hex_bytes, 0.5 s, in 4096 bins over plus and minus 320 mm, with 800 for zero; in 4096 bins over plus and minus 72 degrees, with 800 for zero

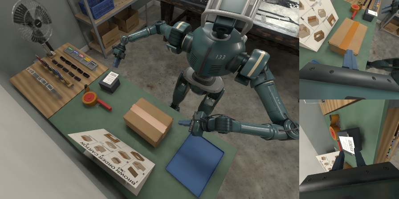R -297 847 840, -39 59 -71, 28 81 52, 31. L 141 719 298, -70 64 32, 41 -1 91, 0. Base. Camera 1830, -3 85 52, 100 3 0

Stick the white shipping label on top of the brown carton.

803834903800800800B83800800800800800800FFF800800800
